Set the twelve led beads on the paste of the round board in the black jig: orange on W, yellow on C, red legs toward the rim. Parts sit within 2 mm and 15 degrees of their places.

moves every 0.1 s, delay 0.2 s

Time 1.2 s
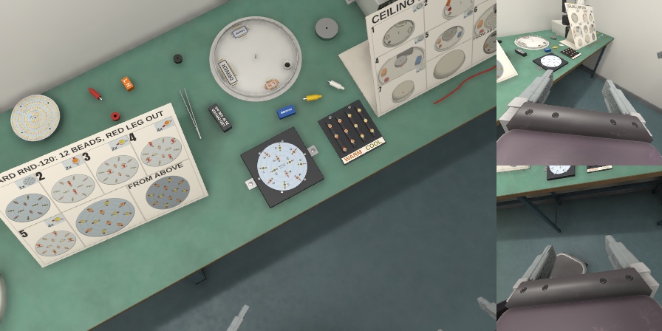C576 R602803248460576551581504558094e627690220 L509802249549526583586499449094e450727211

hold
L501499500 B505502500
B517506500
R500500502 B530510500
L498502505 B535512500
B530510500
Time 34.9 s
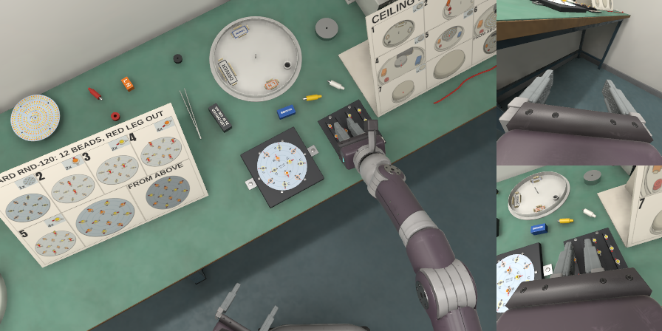C576 R558844362468561573592499540022e590770264 L504871263549526583586499449094e445796225

R521503510500483500500
R520505510501483500500
R517506508501486500500
R513506505500489500500
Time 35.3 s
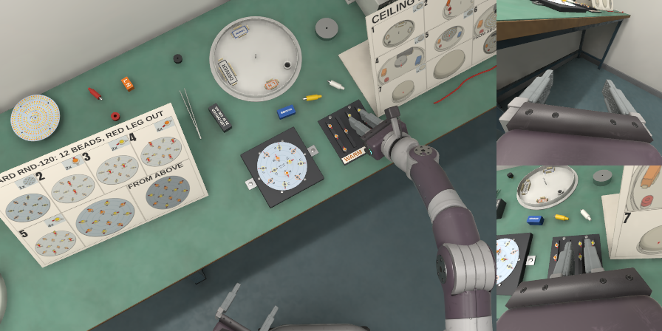C576 R567846367450561561578500563022e600774272 L504871263549526583586499449094e445796225

R507503502500494500500
R503500501
hold
hold
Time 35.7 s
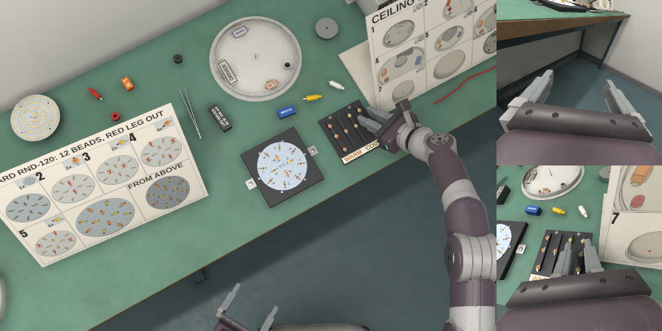C576 R570848369444561556571500571022e603779276 L504871263549527583586499449094e445796225

hold
R501499499500499500500
hold
hold
hold
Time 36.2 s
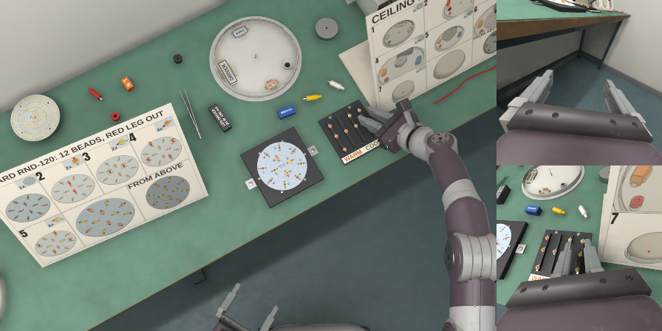C576 R571848369443561555570500571022e604779276 L504871263550526583586499449094e445796225

R500501498
R499504497
R500504498
R501503499
R501502499
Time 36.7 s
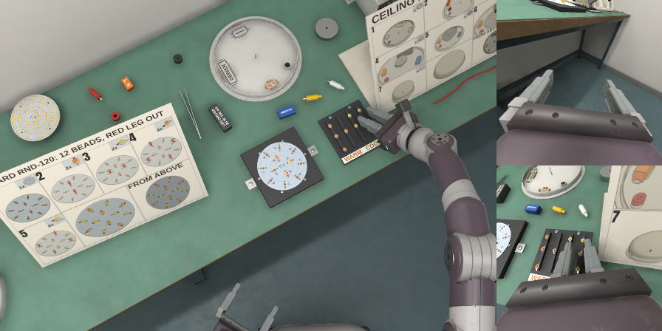C576 R570849368444561555570500571022e603779276 L504871263550526583586499449094e445796225

hold
hold
R500498499501500500486
hold
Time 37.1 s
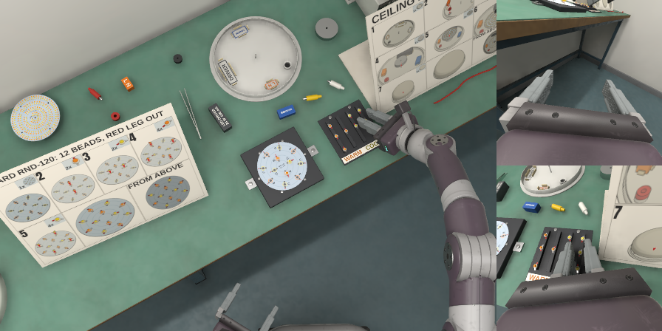C576 R570850368444561555570500571022e603780276 L504871263550526583586499449094e445796225

hold
hold
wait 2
R500494499
R498489498500502501500
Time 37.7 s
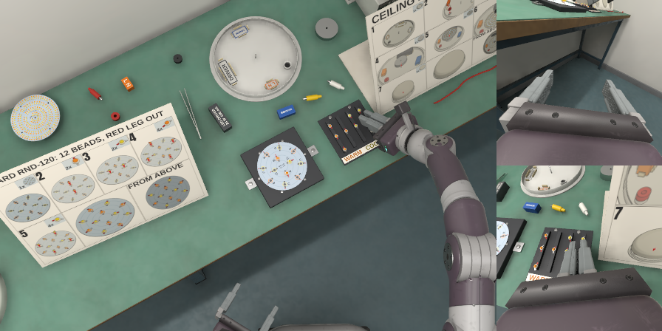C576 R570850368444561556570500571007e603779276 L504871263550526583586499449094e445796225

R491487494500506501500
R484488491500511500500
R478490488500515500500
R476492486500518500500
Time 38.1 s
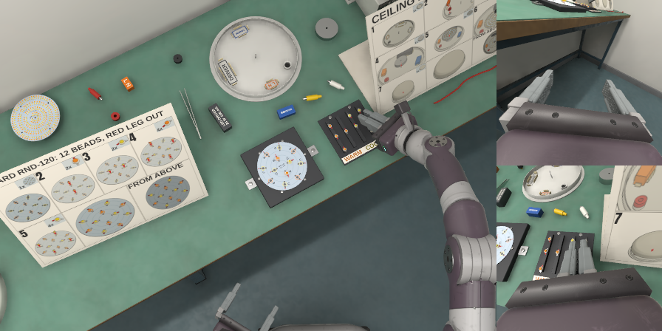C576 R567846367447560559575500567007e600773272 L504871263549527583586499449094e444796225

R475496485500519500500
R475498485500519500500
R475500484500519500500
R476501483499518500500
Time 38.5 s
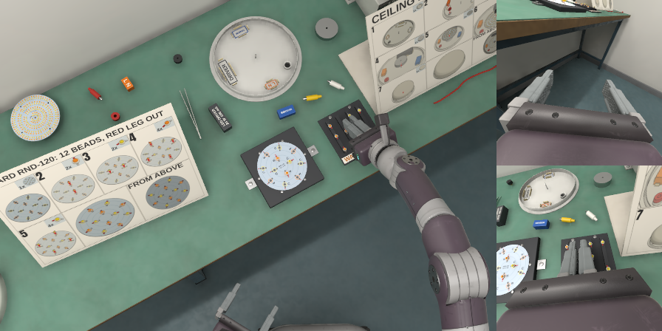C576 R557843361465560572590500544007e588769263 L504871263550526583586499449094e445796225

R476503481498518500500
R476502483499519500500e478526481
R476500485500520500500e474514492
R475499485501520500500
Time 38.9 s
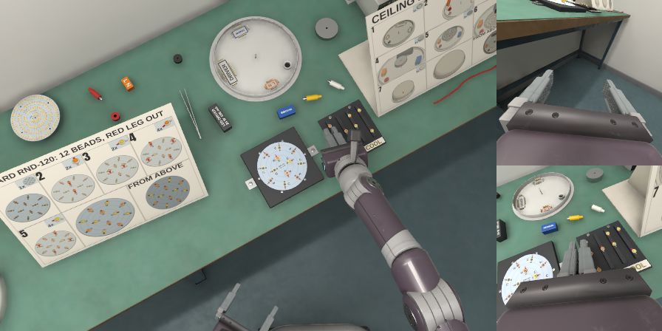C576 R545844354486561578598500518007e580783251 L504871263550526583586499449094e445795225

R476500484501519500500
R476499485500519500500
R475500484500519500500
R475501484500519500500e466516505
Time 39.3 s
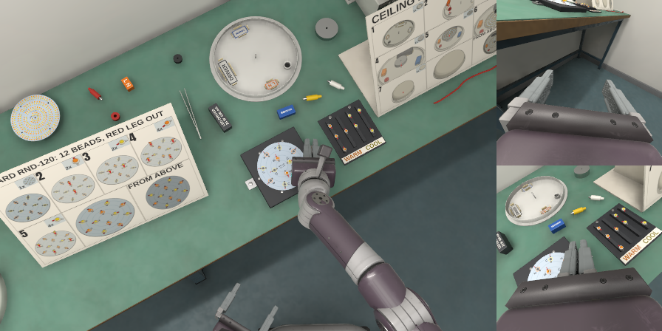C576 R534843348509560579599499489007e567789250 L504871263549527583586499449094e445795225

R476502484500519500500
R476505484500519500500
R480508486500515500500
R486508489500511500500
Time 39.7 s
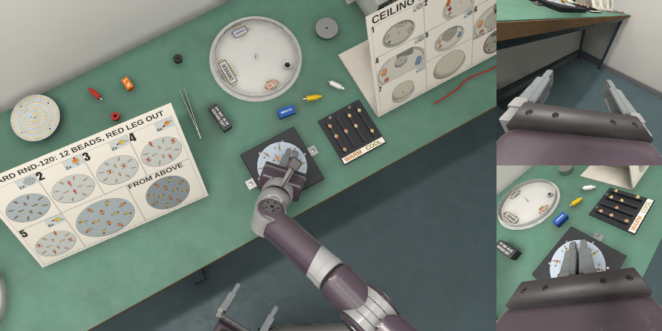C576 R523844342532560573592499460007e551799253 L504871263549526583586499449094e445796225

R493504493501507500500
R498502497501503500500
R500500499
R501499499
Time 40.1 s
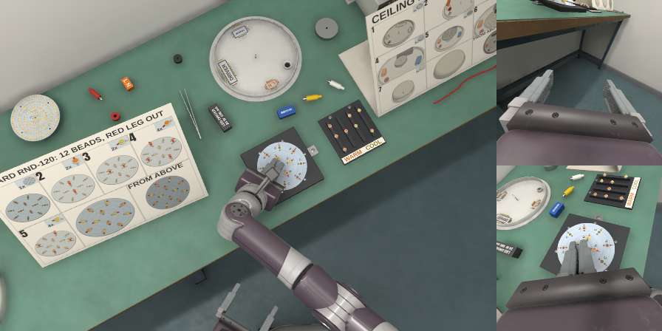C576 R517847338542560568585500447007e544808254 L504871263549527583586499449094e445795225

Re498489501
R501499499500500500500
hold
hold
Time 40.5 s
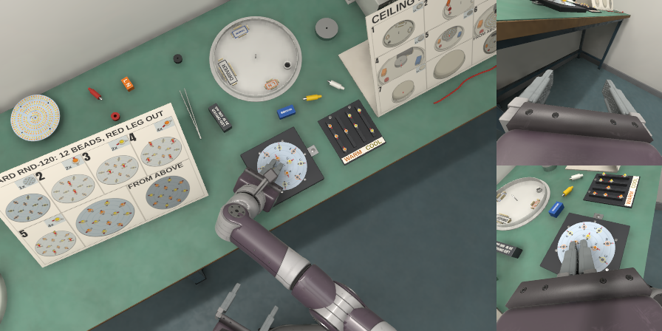C576 R517847338543560568585500447007e544807254 L504871263550526583586499449094e445796225

R502500499
R502502499
R501502499
R501501499
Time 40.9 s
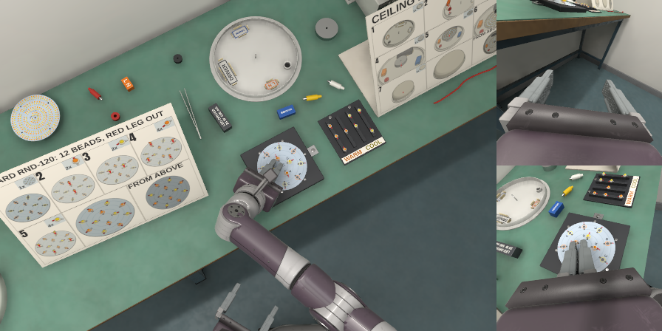C576 R517848338543560568585499447007e544807254 L504871263550526583586499449094e445796225

R501501499
hold
hold
hold
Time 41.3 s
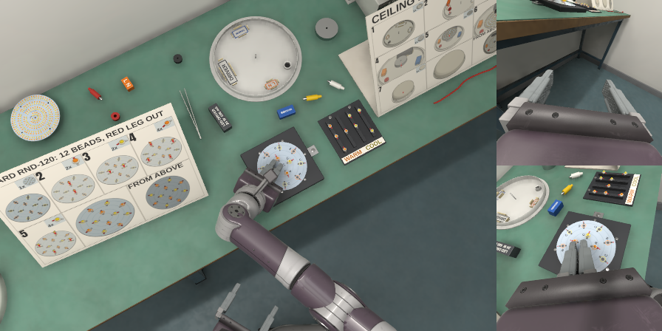C576 R517849338543560568585499447007e544807254 L504871263550526583586499449094e445796225

R501499499500500500515
hold
hold
hold
hold
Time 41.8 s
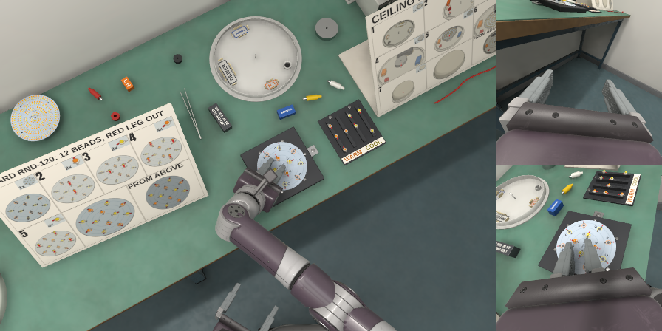C576 R517849338543560568585499447022e544808254 L504871263550526583586499449094e445796225

hold
R503494499
R506489500500498500500
R516487504500494500500
R527488508500491500500
R537491511499488500500
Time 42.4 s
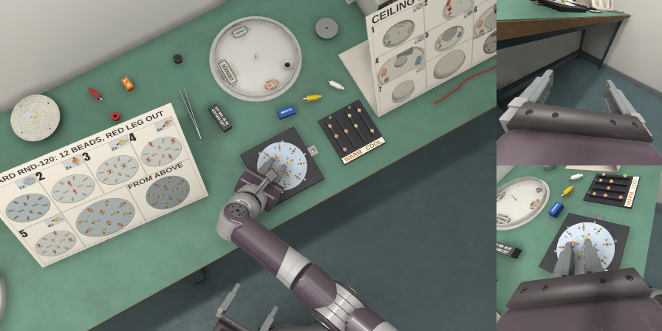C576 R518846338541560569586499449022e548801253 L504871263550526583586499449094e445796225

R543496512499485500500
R544499512499485501500
R544499512499485501500
R544499512499485500500
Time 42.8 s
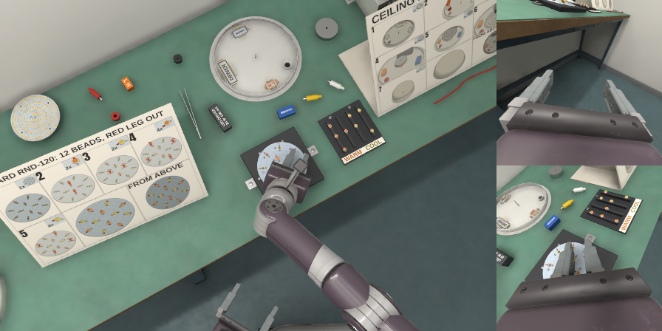C576 R535844344527561575594499467022e565787250 L504871263550526583586499449094e445796225

R543502512499485500500
R536506510499487500500
R526508507500491500500
R516506503500495500500
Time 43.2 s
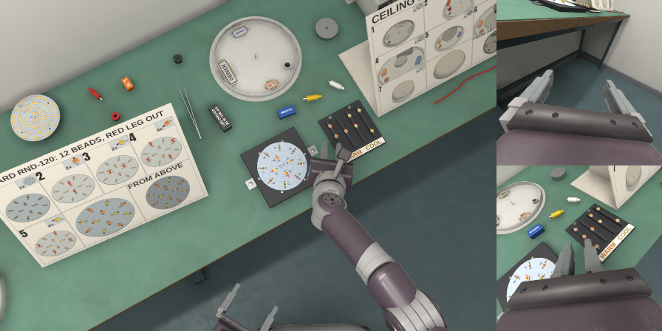C576 R553845349509562578599499489022e580781249 L504871263550526583586499449094e445796225

R507502501500498500500
hold
R501499499
R501499499
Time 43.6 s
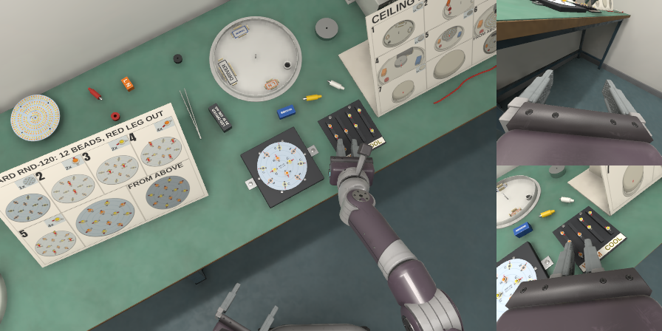C576 R559847351503562578600499496022e583781249 L504871263550526583586499449094e445796225

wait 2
R500502499
R499505499
R500505499
R501503499
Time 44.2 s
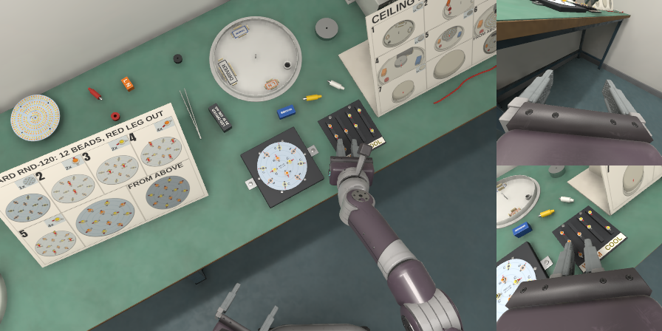C576 R558849351503562578600499496022e582782249 L504871263550526583586499449094e445796225

R501502499
R501500499
hold
R501499499500500500485
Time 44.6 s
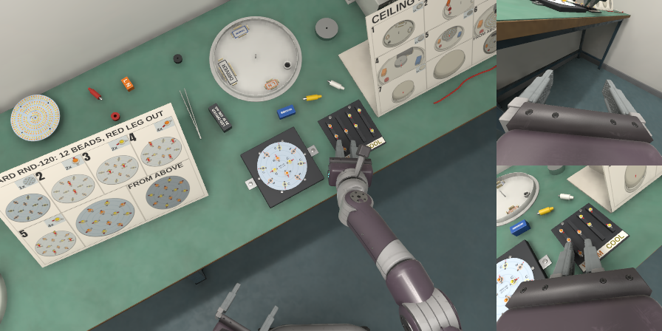C576 R558850351503562578600499496022e582783249 L504871263550526583586499449094e445796225

R501499499
hold
hold
hold
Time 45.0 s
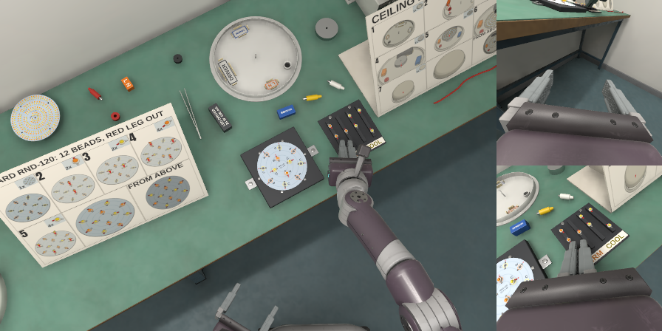C576 R558850351504562578600499496007e582783249 L504871263550526583586499449094e445796225

hold
R499494499
R496489499500498500500
R487488498500495500500
R477488497500493500500
R467490497500491501500
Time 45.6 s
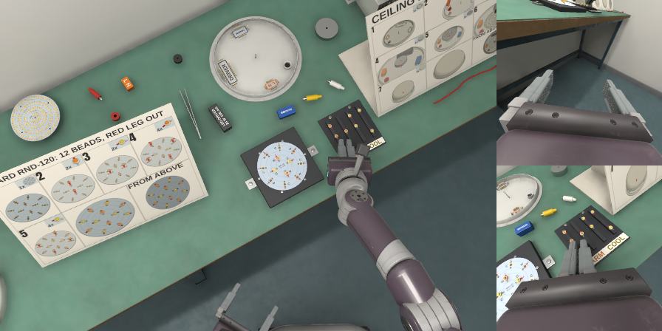C576 R556847350501562578600499500007e582780249 L504871263550526583586499449094e445796225

R462493497500489501500
R460496497500488500500
R460498496500487500500
R460499496500487500500
